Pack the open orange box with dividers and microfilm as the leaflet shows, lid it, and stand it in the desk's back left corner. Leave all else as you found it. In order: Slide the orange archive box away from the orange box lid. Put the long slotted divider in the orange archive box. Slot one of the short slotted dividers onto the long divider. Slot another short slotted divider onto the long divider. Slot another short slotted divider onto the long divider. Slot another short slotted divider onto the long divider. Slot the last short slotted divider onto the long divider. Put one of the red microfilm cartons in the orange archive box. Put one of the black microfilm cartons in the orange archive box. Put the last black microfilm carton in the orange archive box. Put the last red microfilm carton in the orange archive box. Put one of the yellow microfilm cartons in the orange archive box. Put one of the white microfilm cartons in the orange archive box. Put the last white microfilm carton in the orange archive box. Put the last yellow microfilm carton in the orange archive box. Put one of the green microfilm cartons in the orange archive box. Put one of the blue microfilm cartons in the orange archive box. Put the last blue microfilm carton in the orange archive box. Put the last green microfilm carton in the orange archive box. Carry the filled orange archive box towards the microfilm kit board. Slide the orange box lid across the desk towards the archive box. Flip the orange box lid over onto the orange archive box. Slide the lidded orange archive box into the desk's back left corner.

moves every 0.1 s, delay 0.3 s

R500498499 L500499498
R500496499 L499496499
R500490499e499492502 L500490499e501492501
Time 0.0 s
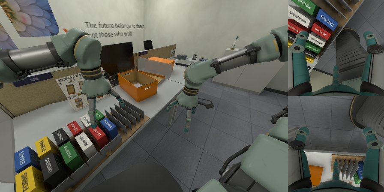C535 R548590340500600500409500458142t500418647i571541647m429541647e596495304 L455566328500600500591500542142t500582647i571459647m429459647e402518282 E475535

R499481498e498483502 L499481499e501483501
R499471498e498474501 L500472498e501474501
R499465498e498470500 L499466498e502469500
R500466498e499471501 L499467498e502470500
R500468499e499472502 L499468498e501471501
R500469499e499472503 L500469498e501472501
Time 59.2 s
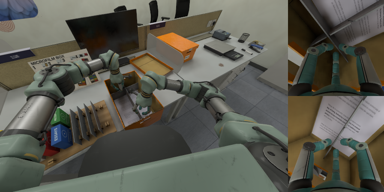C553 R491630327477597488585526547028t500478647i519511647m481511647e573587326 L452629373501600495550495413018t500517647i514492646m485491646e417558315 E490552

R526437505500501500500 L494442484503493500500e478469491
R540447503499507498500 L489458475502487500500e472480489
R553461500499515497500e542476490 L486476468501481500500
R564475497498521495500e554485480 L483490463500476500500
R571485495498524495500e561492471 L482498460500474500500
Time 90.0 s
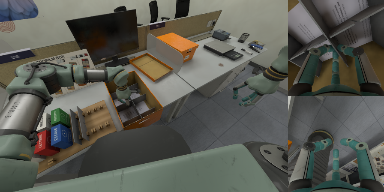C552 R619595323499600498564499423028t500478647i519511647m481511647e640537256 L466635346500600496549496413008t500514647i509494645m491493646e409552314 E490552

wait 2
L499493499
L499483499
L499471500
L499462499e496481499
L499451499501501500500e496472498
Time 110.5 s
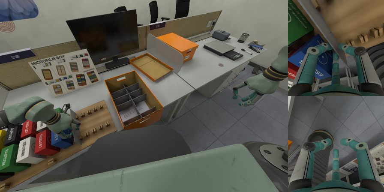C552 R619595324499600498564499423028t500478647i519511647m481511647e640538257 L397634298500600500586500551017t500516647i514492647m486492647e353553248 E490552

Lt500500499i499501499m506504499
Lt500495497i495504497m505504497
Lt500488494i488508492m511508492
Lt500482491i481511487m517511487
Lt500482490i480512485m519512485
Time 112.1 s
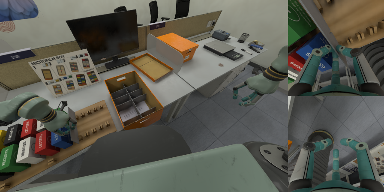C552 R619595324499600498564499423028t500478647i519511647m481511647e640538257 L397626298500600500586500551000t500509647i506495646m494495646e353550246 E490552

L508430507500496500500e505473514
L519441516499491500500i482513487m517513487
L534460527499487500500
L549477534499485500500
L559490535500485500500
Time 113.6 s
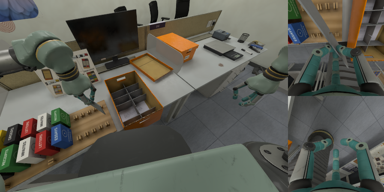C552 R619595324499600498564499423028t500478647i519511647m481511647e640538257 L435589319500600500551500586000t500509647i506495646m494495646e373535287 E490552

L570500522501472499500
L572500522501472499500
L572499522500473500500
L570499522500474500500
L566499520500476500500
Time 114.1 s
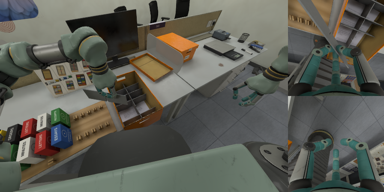C552 R619595324499600498564499423028t500478647i519511647m481511647e640538256 L460590327500600500518500598000t500509647i506495646m494496646e393537305 E490552

L556500517501479500500
L543500513501484499500
L527499508501489499500
Lt499482490i483513487
hold
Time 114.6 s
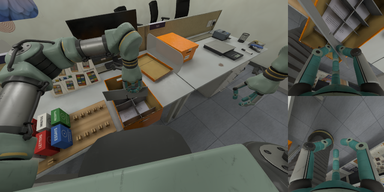C552 R619595323499600498564499423028t500478647i519511647m481511647e639537256 L486590336500600499484501599000t500509647i506495646m494496646e419538317 E490552

hold
hold
hold
hold
hold
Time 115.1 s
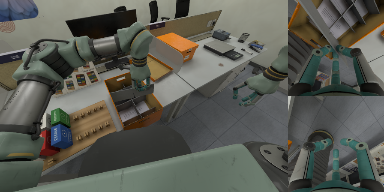C552 R619595323499600498564499423028t500478647i519511647m481511647e639537256 L493590338500600500475500597000t500509647i506495646m494495646e425539318 E490552

hold
L499508498503501501500m516513488
L499518498504501501500
L499531498504501502500
L499539498503500501500
L499543500502498501500
L500543500501496500500
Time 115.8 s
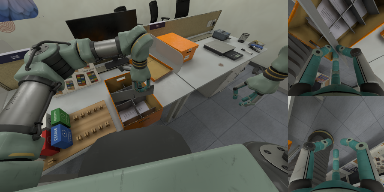C552 R619595323499600498564499423028t500478647i519511647m481511647e639537256 L493593338500600502475498597000t500509647i506495646m494496646e425540318 E490552

L499541501500495500500
L500539500500495499500
L499536500
L499533499
L499530499
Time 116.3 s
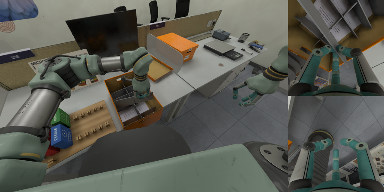C552 R619595323499600498564499423028t500478647i519511647m481511647e639537256 L493609339498600504472496596000t500509647i506495646m494496646e425550319 E490552

L499527499t499482489
L499522499
L500517499
L500513499
L499512498
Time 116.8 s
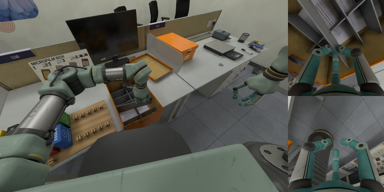C552 R619595323499600498564499423028t500478647i519511647m481511647e639537256 L493622339499600504470496595000t500509647i506495646m494496646e425560318 E490552

hold
L499504499
hold
hold
hold
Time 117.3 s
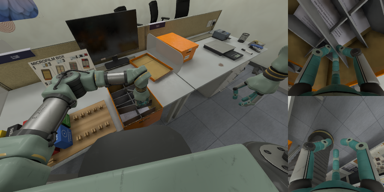C552 R619595323499600498564499423028t500478647i519511647m481511647e639537256 L493627339499600504470496595000t500509647i505495646m494496646e426564317 E490552

L499503500500494500500t499482489
L498507502500488500500t499482489
L497510504500485500500t499482489
L497511504500485500500t499482489
L498512503t499482489
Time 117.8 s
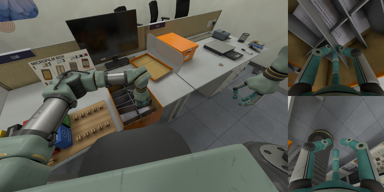C552 R619595323499600498564499423028t500478647i519511647m481511647e639537256 L493628339499600504467496594000t500509647i506495646m494495646e426564317 E490552

L499512500501494500500t499482489m515513488
L499512499t499482489
L499509499t499482489
L499506499t499482489
Lt499482489
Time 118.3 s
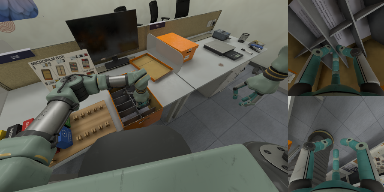C552 R619595323499600498564499423028t500478647i519511647m481511647e639537256 L492633341498600503454496588000t500509647i505495646m494495646e426568316 E490552

Lt498482489
Lt498482489
Lt498482489
Lt498481489
Lt498481489
Lt498481489
Lt499486492i487510491m512510492
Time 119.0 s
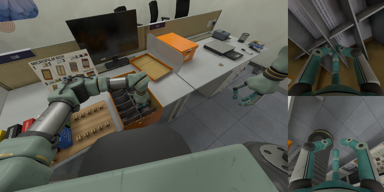C552 R619595323499600498564499423028t500478647i519511647m481511647e639537256 L492635341498600504453496588000t500509647i506495646m494495646e427570316 E490552

Lt500495497i496504497m504504497
Lt500501500i501500500m499500500
Lt500502500i502499500m498499500
Lt500503500i503499500m497498500
Lt500503500i504498500m496498500
Lt500506499i507497500m493497500
Lt500504499
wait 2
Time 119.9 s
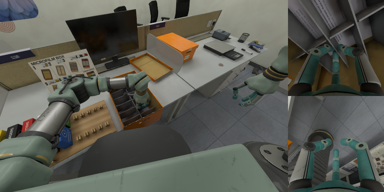C552 R619595323499600498564499423028t500478647i519511647m481511647e639537256 L492635341498600504453496588009t500514647i509493646m490493646e427570316 E490552

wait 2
L499497499
L500490498
L500481498e501493502
L500472498499500500500
L499464498
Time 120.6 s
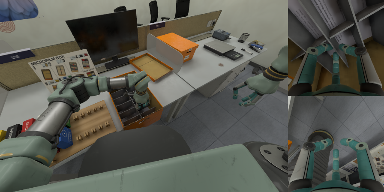C552 R619595323499600498564499423028t500478647i519511647m481511647e639537256 L492635341498600504453496588018t500517646i514491646m485491647e427570316 E490552

L499455499
L499447499498500499500
L499443500
L499443500497500498500
L499451499
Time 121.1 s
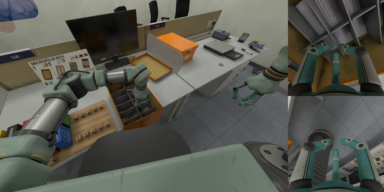C552 R619595323499600498564499423028t500478647i519511647m481511647e639537256 L492623340498600503453496588018t500517646i514491646m485491647e426564317 E490552

L499461499
L499475499
L499486499
hold
hold
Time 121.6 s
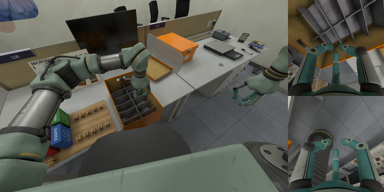C552 R619595323499600498564499423028t500478647i519511647m481511647e639537256 L492605341500600501453499588018t500517646i514491646m485491647e425551319 E490552

hold
hold
L489499495500503500500t500509500i508496500m492496500
L478499491500506500500t500518500i516492500m485492500
L462499486500511500500t500524500i522488500m479488500
L449498481500516500500t500519500m483490500
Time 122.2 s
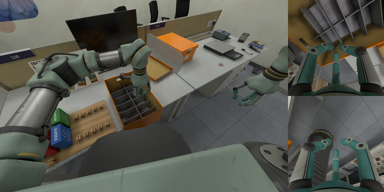C552 R619595323499600498564499423028t500478647i519511647m481511647e639537256 L492602341500600500453500588019t500517646i514491646m485491647e425549319 E490552

L438498477500519500500
L432498474499521500500
L429499473499522500500i502499500e434497469
L429499473499523500500
L429500473500523500500
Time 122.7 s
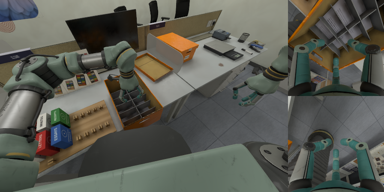C552 R619595323499600498564499423028t500478647i519511647m481511647e639537256 L476602335500600501469499595069t500543646i536479646m463479647e412548315 E490552

L428499472500523500500
L428499471500524500500
L428499471500525500500
L430500471500525501500
L431500471500526501500
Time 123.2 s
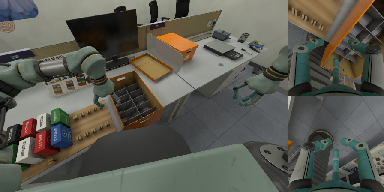C552 R619595323499600498564499423028t500478647i519511647m481511647e640537256 L449602325500600500499500600071t500544646i537478646m462478647e386546301 E490552

L434501472499526501500
L435501472499526500500
L436501470499523500500
L434501469500520500500
L433502467500518500500
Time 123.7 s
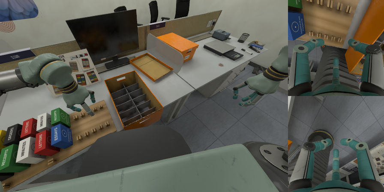C552 R619595324499600498564499423028t500478647i519511647m481511647e640538257 L423603315500600500532500595071t500544646i538478646m462478647e366543279 E490552

L432503465500518500500
L433504462500518500500
L434505460500519501500
L436506459500521501500
L437507458500522501500
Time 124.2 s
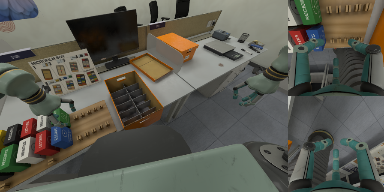C552 R619595324499600498564499423028t500478647i519511647m481511647e640538257 L398604304501600500556500583071t500544646i538478646m462478647e354543252 E490552

L441510459500523500500
L447514463500523500500
L460520471500520500500
L473522481500516501500
L486518490
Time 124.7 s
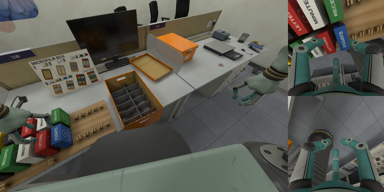C552 R619595324499600498564499423028t500478647i519511647m481511647e640538257 L374607289501600500576499565071t500544646i538478646m462478647e351547224 E490552

hold
hold
hold
hold
hold
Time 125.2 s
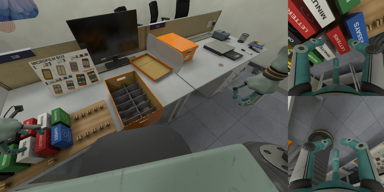C552 R619595324499600498564499423028t500478647i519511647m481511647e640538257 L365614283500600500586500551071t500544646i538478646m462478647e352549214 E490552

hold
hold
hold
L501499499
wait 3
L501506499
L501514499
L501520499
L500523499
L500522499
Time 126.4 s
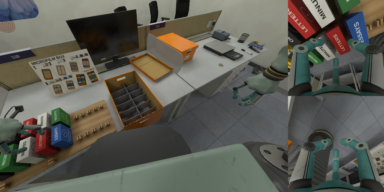C552 R619595324499600498564499423028t500478647i519511647m481511647e640538257 L366614283500600500586500551071t500544646i538478646m462478647e352549214 E490552

L500522499500500500500
L500521499
L500519499
L500513499
hold
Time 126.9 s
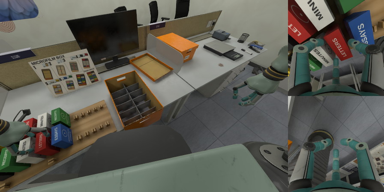C552 R619595324499600498564499423028t500478647i519511647m481511647e640538257 L366622283500600500586500551071t500544646i538478646m462478647e352549215 E490552

hold
hold
Lt500500501
hold
Lt500496500i497502500m504502500
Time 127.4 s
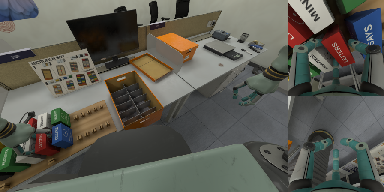C552 R619595324499600498564499423028t500478647i519511647m481511647e640538257 L366628283500600500586500551071t500543646i538478646m462478647e352550217 E490552

Lt500495500i496502500
Lt500494500i496502500m504502500
Lt500495500i496502500m504502500
Lt500499500i496502500m504503500
Li499501500m504503500
Li501500500m504503500
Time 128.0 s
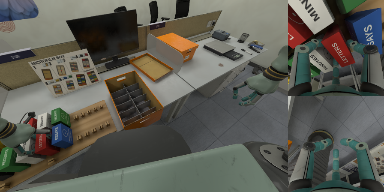C552 R619595324499600498564499423028t500478647i519511647m481511647e640538257 L366628283500600500586500551062t500538647i534480646m466480647e352550217 E490552

Lm505503500
hold
Lm505504500
Lt500497499i497502500m503503499
Lt500491498i491506498m509507497
Lt500486496i484509495m514510494
Lt500484496i485509495m516511493
Lt500483495i488509496m514512494
Lt500482495i494509498m509512495
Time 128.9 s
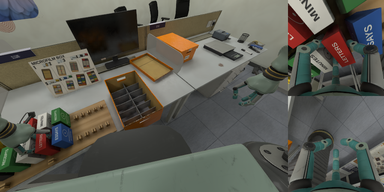C552 R619595324499600498564499423028t500478647i519511647m481511647e640538257 L366628283500600500586500551054t500538647i530482646m473483647e352550217 E490552

Lt500484496i492508497m510511495
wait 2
L500489499
L500479499
L500464499
L500453499
L500440500i494509497m508512496
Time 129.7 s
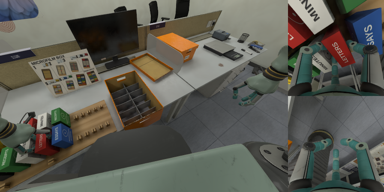C552 R619595324499600498564499423028t500478647i519511647m481511647e640538257 L366627283500600500586500551045t500537647i522483645m480483645e352550216 E490552

L501431500
L505427505500501500500
L511430510500504500500
L521444523500511501500
Re499501501 L531459535500518501500m507513495e496485552
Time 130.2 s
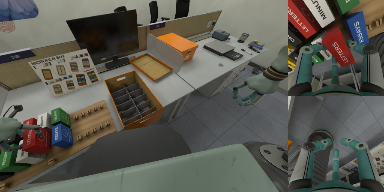C552 R619595324499600498564499423028t500478647i519511647m481511647e640538257 L366610283500600501586500551045t500538647i522484644m480483645e353548214 E490552

L540474545500523502500e498483563
L545481551500526503500e502479570
R500499499 L547486555500527503500
L549488556501526503500i495510497
L550489557501525502500
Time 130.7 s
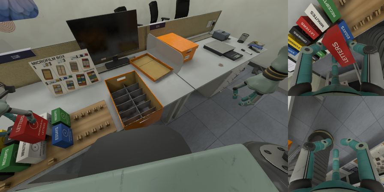C552 R619595324499600498564499423028t500478647i519511647m481511647e640538258 L374590292499600501593501538045t500538647i522484644m480484645e351544227 E490552

L551491558501523502500
L551492558501522502500
L549494556501522502500m506513496
L546495552501524502500
L542495547501525502500
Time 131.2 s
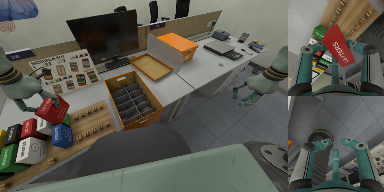C552 R619595324499600498564499423028t500478647i519511647m481511647e640538257 L392586314495600502600505504045t500538647i522484644m480484645e355537255 E490552

L540496544502526502500
L539496544502527502500
L539496545502527502500
L540497547501528502500
L542497549501527503500
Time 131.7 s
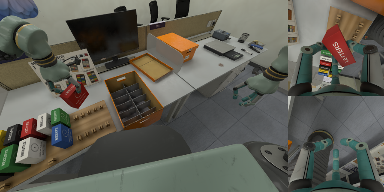C552 R619595324499600498564499423028t500478647i519511647m481511647e640538256 L409584334493600504596508473045t500538647i522484644m480484645e367532278 E490552

L543498550501527503500t500483495i496509497m506514495
L545498552502527503500
L545498552502527502500
L545498552502527502500i493507496m510509495
L543498550502526502500
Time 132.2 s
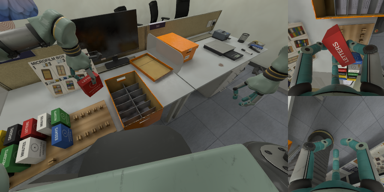C552 R619595323499600498564499423028t500478647i519511647m481511647e640538256 L425584353492599508580511441045t500538647i522484644m480484645e382529295 E490552

L537498542502522502500
L529498533501517502500
L518498520501511501500
L509498510i495508497m507511495
L503498503
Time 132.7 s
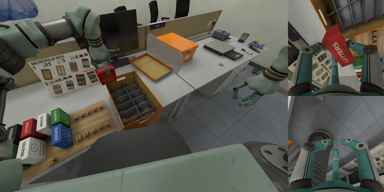C553 R619595323499600498564499423028t500478647i519511647m481511647e640538256 L442583373493599512555514418044t500538647i521484644m481484645e403527309 E490552

hold
hold
hold
hold
Lm506512496
